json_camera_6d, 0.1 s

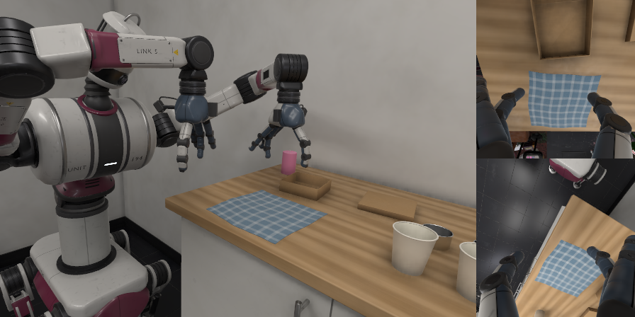R -108 -2 692, -4 97 24, 18 -23 96, 104, tips 0 -62 145, 23 103 129, 0 59 147, -23 103 129. L 129 -5 802, -2 97 25, 71 19 -67, 103, tips 0 63 145, 23 -102 129, 0 -58 147, -23 -102 129. Camera 315, 5 -97 -25
{"right": {"position": [-0.108, -0.002, 0.692], "rotation": [-0.983, -0.080, 0.165, 0.179, -0.227, 0.957], "gripper": 0.104, "thumb": [0.000, -0.062, 0.145], "index": [0.023, 0.103, 0.129], "middle": [0.000, 0.059, 0.147], "ring": [-0.023, 0.103, 0.129]}, "left": {"position": [0.129, -0.005, 0.802], "rotation": [0.701, -0.165, 0.694, 0.713, 0.190, -0.675], "gripper": 0.103, "thumb": [0.000, 0.063, 0.145], "index": [0.023, -0.102, 0.129], "middle": [0.000, -0.058, 0.147], "ring": [-0.023, -0.102, 0.129]}}

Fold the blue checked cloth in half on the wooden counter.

{"right": {"position": [-0.070, 0.020, 0.676], "rotation": [-0.990, 0.017, -0.142, -0.142, -0.228, 0.963], "gripper": 0.089, "thumb": [0.000, -0.056, 0.145], "index": [0.023, 0.102, 0.129], "middle": [0.000, 0.047, 0.147], "ring": [-0.023, 0.102, 0.129]}, "left": {"position": [0.134, 0.005, 0.798], "rotation": [0.701, -0.175, 0.691, 0.713, 0.179, -0.678], "gripper": 0.088, "thumb": [0.000, 0.057, 0.145], "index": [0.023, -0.102, 0.130], "middle": [0.000, -0.047, 0.147], "ring": [-0.023, -0.102, 0.130]}}
